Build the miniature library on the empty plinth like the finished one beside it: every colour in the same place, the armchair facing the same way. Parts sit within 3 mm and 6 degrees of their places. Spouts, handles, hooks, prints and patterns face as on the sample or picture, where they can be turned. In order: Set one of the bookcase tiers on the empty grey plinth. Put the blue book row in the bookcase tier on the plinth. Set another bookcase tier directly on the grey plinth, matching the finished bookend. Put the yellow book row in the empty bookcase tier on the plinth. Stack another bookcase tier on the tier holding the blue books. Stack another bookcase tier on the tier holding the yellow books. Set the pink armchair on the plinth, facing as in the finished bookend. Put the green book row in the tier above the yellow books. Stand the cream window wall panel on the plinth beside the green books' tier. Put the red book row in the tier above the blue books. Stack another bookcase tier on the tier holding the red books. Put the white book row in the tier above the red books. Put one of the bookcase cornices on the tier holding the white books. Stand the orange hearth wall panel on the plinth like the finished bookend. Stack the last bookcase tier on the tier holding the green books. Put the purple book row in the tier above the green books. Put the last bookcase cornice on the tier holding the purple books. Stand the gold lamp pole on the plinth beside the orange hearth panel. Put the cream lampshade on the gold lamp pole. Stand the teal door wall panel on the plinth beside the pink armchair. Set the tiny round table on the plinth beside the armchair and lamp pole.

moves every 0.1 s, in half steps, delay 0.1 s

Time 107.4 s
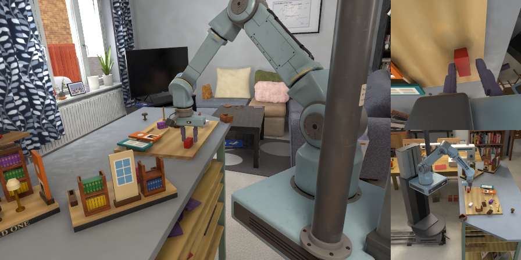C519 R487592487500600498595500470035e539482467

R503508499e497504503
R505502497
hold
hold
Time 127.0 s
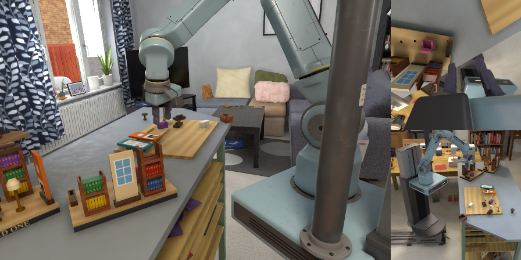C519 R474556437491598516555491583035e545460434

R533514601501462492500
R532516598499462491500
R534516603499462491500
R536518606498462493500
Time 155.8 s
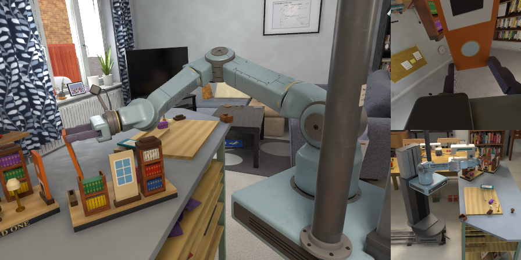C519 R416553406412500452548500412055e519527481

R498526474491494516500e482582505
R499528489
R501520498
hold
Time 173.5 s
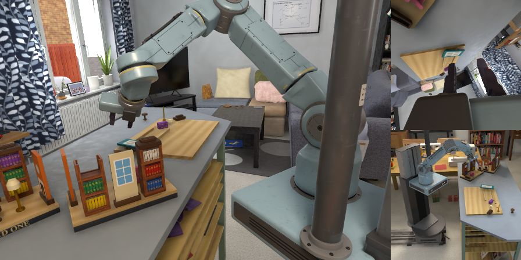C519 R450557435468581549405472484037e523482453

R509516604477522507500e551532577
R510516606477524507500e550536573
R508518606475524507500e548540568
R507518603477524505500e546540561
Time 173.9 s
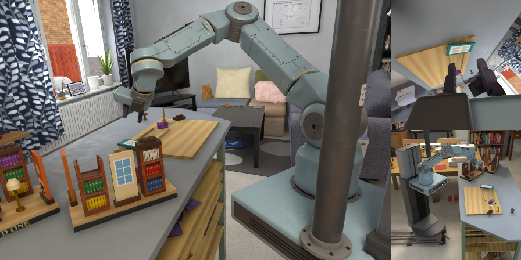C519 R452560458471588539406466507037e535489471

R510518602477524505500e541542555
R510520602477524505500e539544550
R510522606476524503500e534546544
R510520602479524502500e528546538
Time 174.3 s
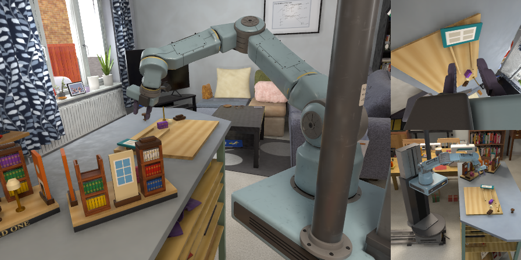C519 R454565480474592528411465531037e544498483

R511520602479524502500
R511524604479526502500
R511526604479526502500
R510524600479526500500e499550523
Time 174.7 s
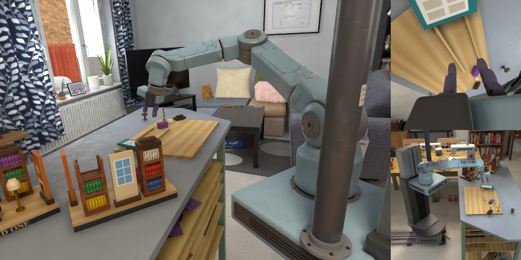C519 R457570505477596515421473554037e549511492

R511524602477526499500e490552518
R510528600480526498500e477552512
R509528589482524496500
R507528582482522496500
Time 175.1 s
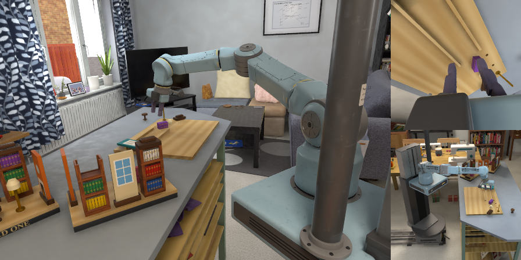C519 R459575525480598504432483571037e546519494

R506530573486520498500
R505532563490516497500
R504534552492512498500
R500534532494506498500
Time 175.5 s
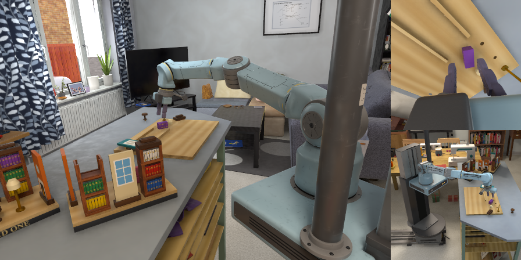C519 R461582540482598496442492581037e536530493

R500528513498502499500
R499514504
hold
R500500500
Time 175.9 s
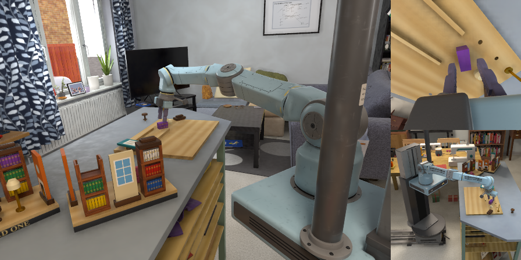C519 R460587542482598495443494582037e531536491

hold
hold
R497508501
R497518503502502501500
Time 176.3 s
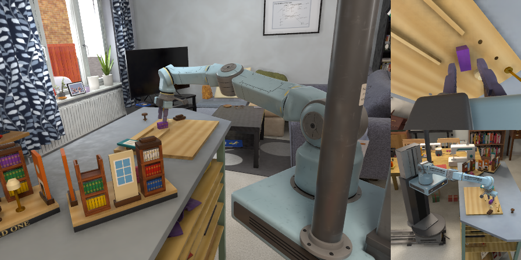C519 R460587543482598495443494582037e530536491

R497526503
R497526501
R496522501
R497516501500500500483
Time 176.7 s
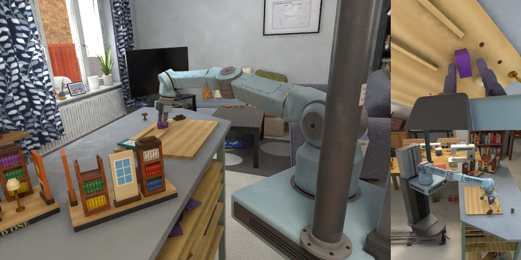C519 R460592543482598496444493582037e530538492

R499508504
R499502504
R497500501
hold
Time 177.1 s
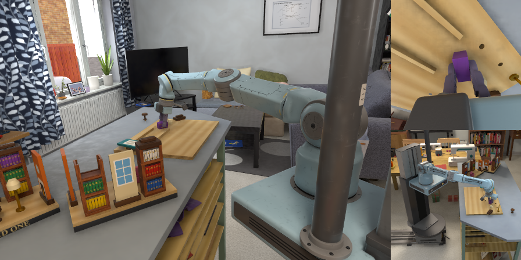C519 R459593544482598496444493582022e529540491

hold
R500500500500500500497
R500500500500500500497
R500500500500500500497
R500500500500500500497
R500500500500500500497
R500496500500500500497
R498482499
R498464493
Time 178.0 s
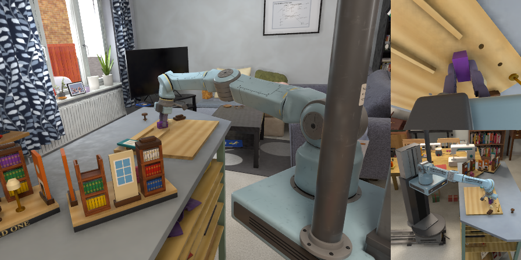C519 R459592544482598496444493582022e528539490

R496450473
R495446450e543450516
R491446428
R491450411498502499500
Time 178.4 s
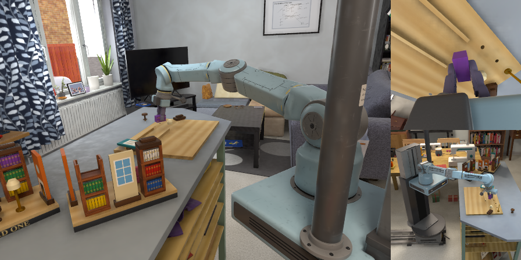C519 R458582536482598496444493582022e533532492

R489454402
R488458400e523454499
R488464400496500499500
R487466397
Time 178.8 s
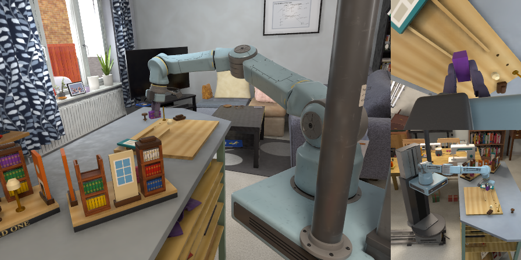C519 R455572512483598495444494583022e542518492

R488468400499502497500
R488470400499502497500e496470486
R487470397
R487472395498502499500
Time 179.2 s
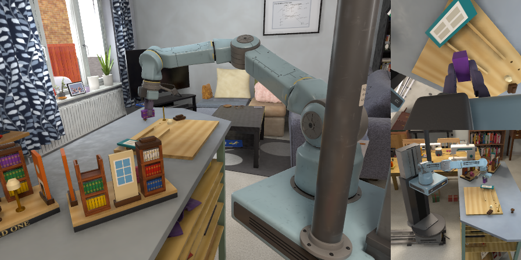C519 R453565490484599495445495584022e542511489

R488472393
R487476397498500499500e479478479
R487476395496500499500e476484478
R488478393e471482474
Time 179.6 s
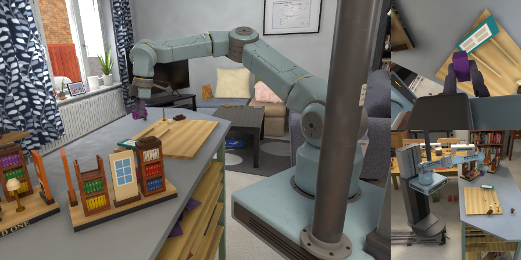C519 R450560470484599494446496584022e539506485

R488478393498502499500e467480471
R487480395e464480468
R487480395499502497500e461482464
R488482393e458486461
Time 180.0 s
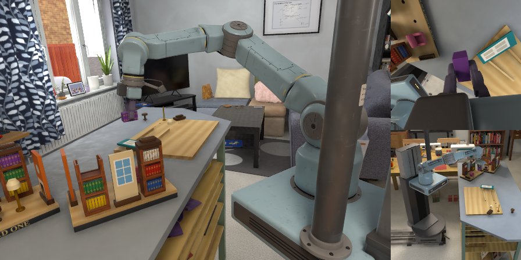C519 R447555444485599493447498585022e530501477

R488484393498500499500
R487484395498500499500
R487484395498500499500
R486488393498502499500e453494451
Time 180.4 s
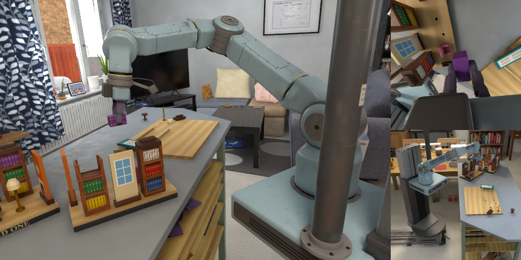C519 R444551421486599493448499585022e521497467

R487492395498502499500e451500449
R487494391e449500442
R488498393498502499500
R489504398
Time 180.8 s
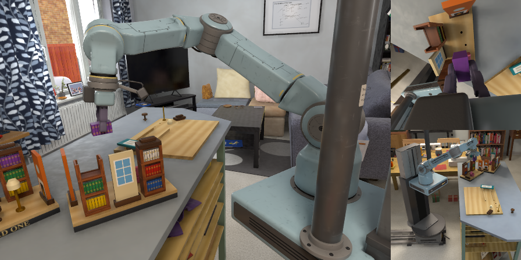C519 R441550397486599492449500586022e510497454

R491514417498500499500
R493522437
R496528465e476520482
R497528489e485520500
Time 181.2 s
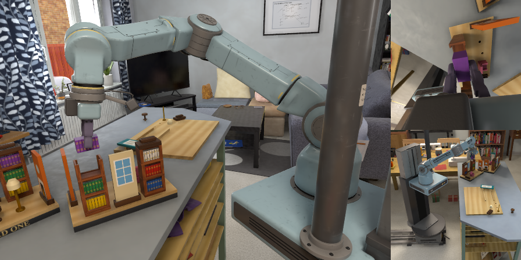C519 R440555383486599491449501586022e503499446

R500518500
hold
hold
hold
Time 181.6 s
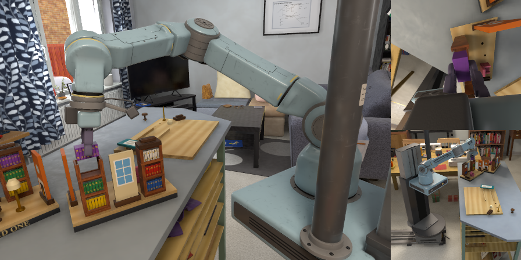C519 R440557383486599491449501586022e502501447

R498504499500502500500
R496508499
R498516499
R500522500
R499530502
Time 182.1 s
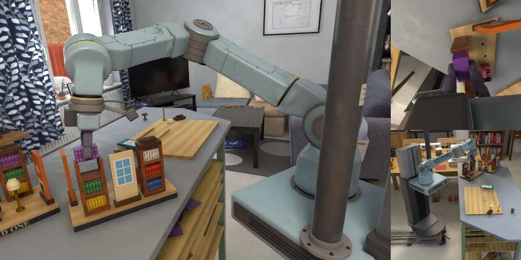C519 R439559383486599491450501586022e502502447

R500536500
R500534500
R502528501e493522508
R502516501e496516507
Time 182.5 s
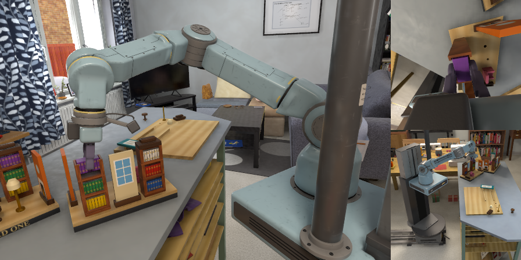C519 R439566383486599491450501586022e500505447

R500508500
hold
hold
hold
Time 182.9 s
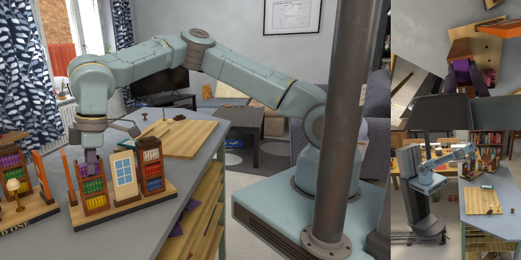C519 R440568383486599491450501586022e500507448

R500502500498500499510
hold
hold
hold
R500500500
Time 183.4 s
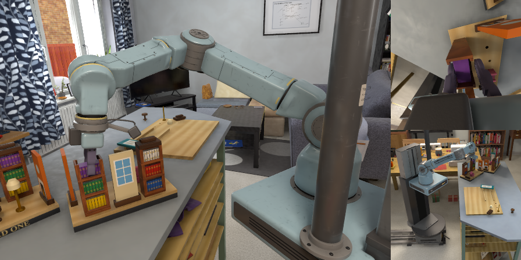C519 R440568383486599490450501586032e500507449

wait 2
R501500498
R501496496
R503480497
R504462501
R504456514502502501500
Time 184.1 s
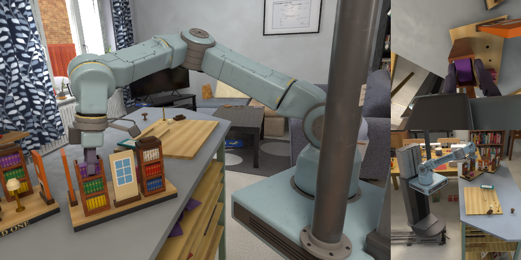C519 R440567383486599490450502586032e500506448

R507458530502504501538
R511470558503512499500
R513480586504518499500e542484547
R513492603504524501500
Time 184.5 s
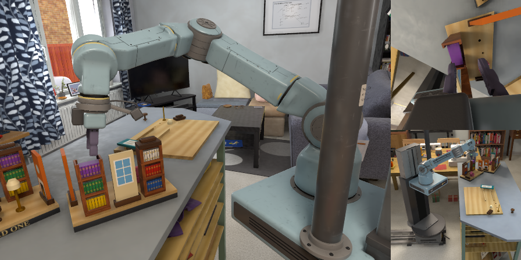C519 R441558389486599492453500588044e505500451

R516498608504524501500
R518500609506524502500
R517504610506526502500e555494551
R517506612505526504500e553500551
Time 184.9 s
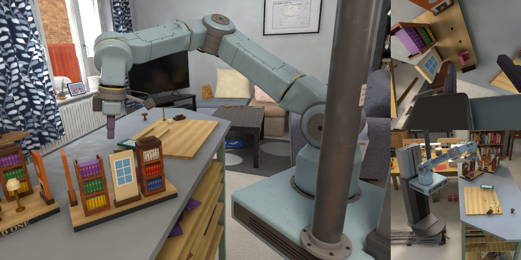C519 R445557415483599499472496596070e520497465

R517510612503526503500e554500547
R517510610503524503500e552498542
R517510612505524504500e550502539
R515510610505524504500e548504534
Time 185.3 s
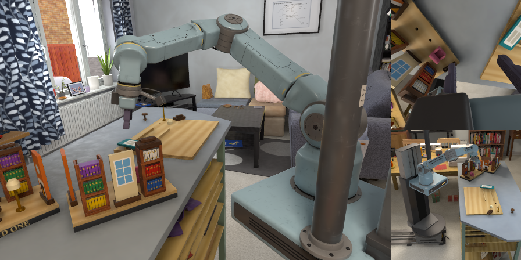C519 R449559439481598505491493599070e531497475

R517512610505526506500e546506534
R516512608505524506500e545508531
R517512610505526506500e543510530
R517514610503524505500
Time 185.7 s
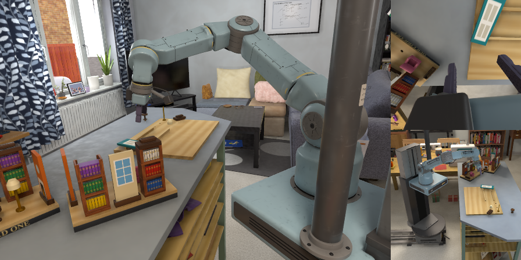C519 R453562463479597512510490599070e541499482

R517514610503524505500
R517516610504524508500
R517514610504524508500e534522525
R518514609504524508500e529528526
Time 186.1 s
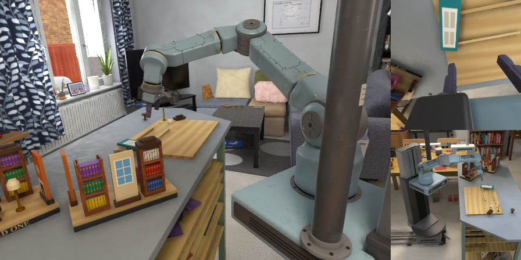C519 R457565487477596518528489595070e549502487

R517516610504524508500
R517516606503524509500
R516518608503524509500
R518518609503524509500e515532519
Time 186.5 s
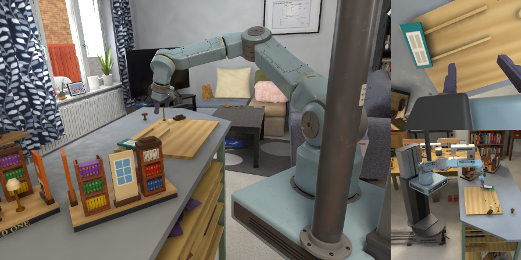C519 R461568511475594524546489588070e553508492

R518518609503524509500e512538521
R517520610503524509500e509540518
R516520608503522511500e503542518
R516522608503522511500e497544516
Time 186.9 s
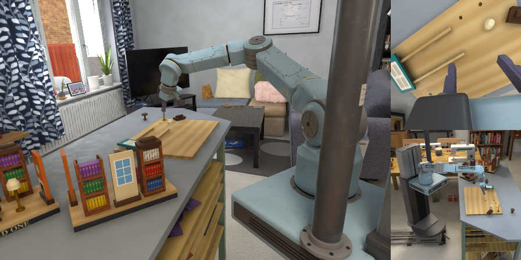C519 R464572535474591531561491578070e555517496

R518522609503522511500e492544512
R517526606503522511500e484552512
R515530604503522511500
R512534588501518511500
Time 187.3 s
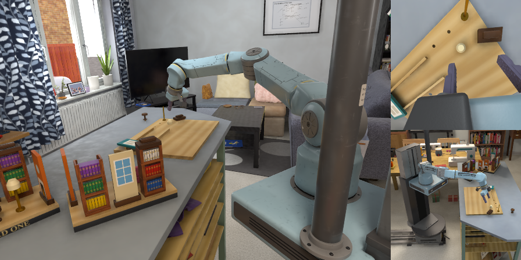C519 R468577556472589536572496569070e553525498

R507536569501514509500
R501532542
R496528518
R496516505
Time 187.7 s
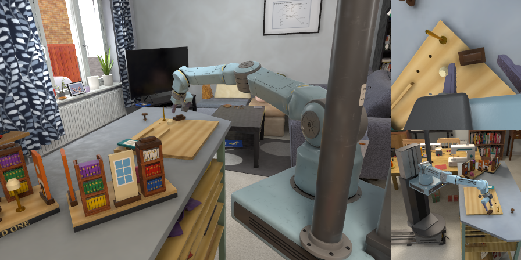C519 R470585571470587539579500561070e547535499

hold
hold
hold
hold
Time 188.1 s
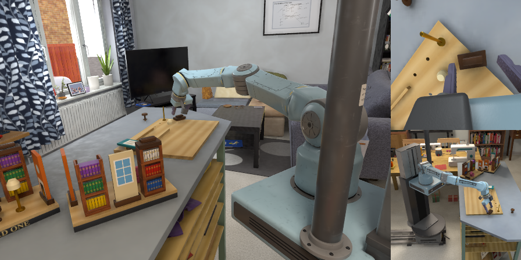C519 R470587572470587539579499561070e546537498

hold
hold
R498500499
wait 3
R502508501
R502518501499500502500
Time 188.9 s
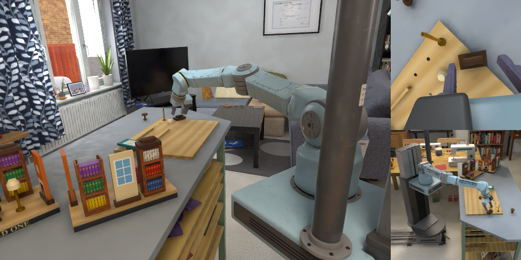C519 R469587572470587539579499561070e546537498

R501526504
R498526506
R497524503
R499516502500500500483
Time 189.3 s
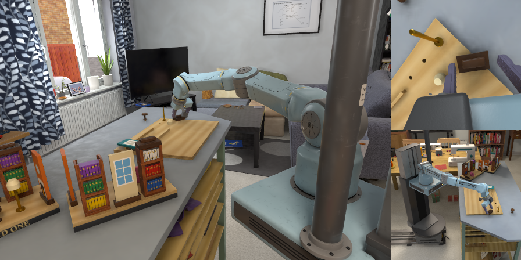C519 R470591572470587539579500561070e546540499

R501506503
R503502503
hold
R502500501
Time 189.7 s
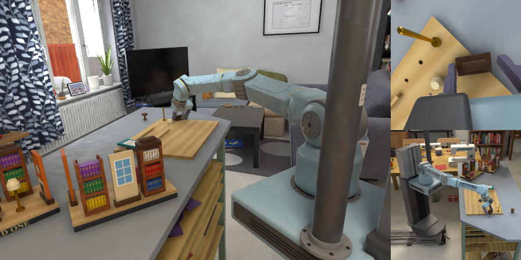C519 R470594573470587539579500561070e545541499

hold
hold
hold
R500500500500500500495
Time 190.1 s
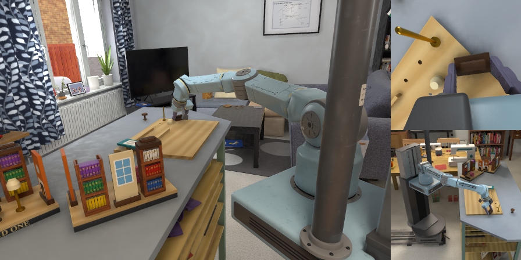C519 R470594573470587539579500561057e545541499

hold
hold
R501480498
R498460493
